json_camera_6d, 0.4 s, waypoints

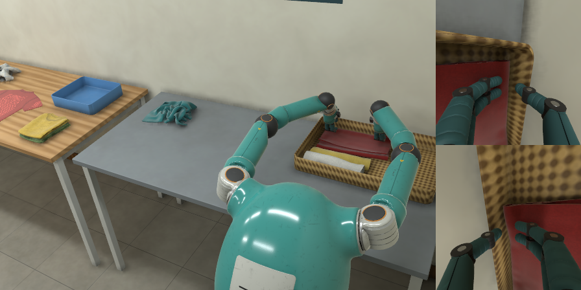R 711 -53 1891, 36 36 86, -36 90 -23, 21, tips 0 -20 146, 12 19 147, -12 19 147. L 529 -96 1987, 37 35 86, 35 -91 22, 22, tips 0 20 146, 12 -19 147, -12 -19 147. Base. Camera 1153, -10 -82 -56
{"right": {"position": [0.711, -0.053, 1.891], "rotation": [0.858, 0.228, -0.460, -0.361, 0.905, -0.226], "gripper": 0.021, "thumb": [0.000, -0.020, 0.146], "index": [0.012, 0.019, 0.147], "middle": [-0.012, 0.019, 0.147]}, "left": {"position": [0.529, -0.096, 1.987], "rotation": [-0.857, -0.220, 0.465, 0.354, -0.909, 0.222], "gripper": 0.022, "thumb": [0.000, 0.020, 0.146], "index": [0.012, -0.019, 0.147], "middle": [-0.012, -0.019, 0.147]}, "base": [0.000, 0.000, 0.000]}

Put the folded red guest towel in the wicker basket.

{"right": {"position": [0.710, -0.062, 1.884], "rotation": [0.858, 0.227, -0.460, -0.356, 0.909, -0.216], "gripper": 0.021, "thumb": [0.000, -0.020, 0.146], "index": [0.012, 0.019, 0.147], "middle": [-0.012, 0.019, 0.147]}, "left": {"position": [0.527, -0.106, 1.982], "rotation": [-0.857, -0.213, 0.469, 0.347, -0.912, 0.219], "gripper": 0.021, "thumb": [0.000, 0.020, 0.146], "index": [0.012, -0.019, 0.147], "middle": [-0.012, -0.019, 0.147]}, "base": [0.000, 0.000, 0.000]}
